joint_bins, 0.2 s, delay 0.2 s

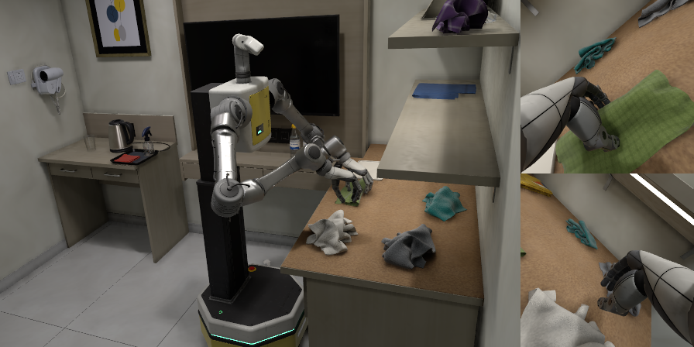R joints 21 58 -39 135 24 -67 49, 551 -226 153, 16 6 -99, 93 33 17, 22, tips 15 32 134, 25 70 135, 7 70 136, -11 70 131. L joints 19 41 -56 124 2 -80 68, 513 158 20, 3 -1 -100, -100 5 -3, 65, tips 12 -10 134, 25 -91 135, 7 -91 135, -12 -92 132. Torso joints 765. Base. Camera 884 -1787 887, -37 85 -36, 92 38 -7

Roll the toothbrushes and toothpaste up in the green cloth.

128 128 128 128 128 128 128 54 128 128 128 128 128 128 128 128 128 128 128 128 128 128 128 128 128 128 128 108 129 122 128 128 134 128 128 134 128 128 134 128 128 128 128 128
